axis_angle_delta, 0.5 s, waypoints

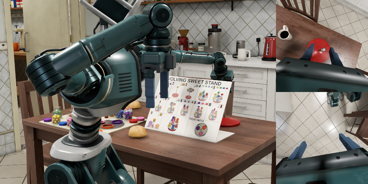R 339 -362 371, -1 0 -100, 0 100 0, 110. L 350 814 184, 9 55 -83, 99 -16 0, 50. Base. Camera 638 -1323 575, -34 92 -18, 94 34 -2

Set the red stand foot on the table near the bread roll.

right position: 0.0 0.0 0.0; rotation: -0.37 -0.91 -0.20 0.5
left position: 0.0 0.0 0.0; rotation: -0.15 -0.07 0.99 0.5; gripper: 0.9
base: 0.0 0.0 0.0
